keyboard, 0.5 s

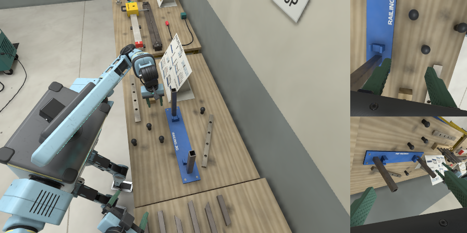R -144 708 128, 12 65 75, -77 -42 48, 110. L -104 834 661, 6 100 -7, -99 5 -14, 55. Base. Camera 1088, 0 82 57, 100 0 0

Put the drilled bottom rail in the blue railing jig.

L> d5 r10 s14 i4 e3 l3
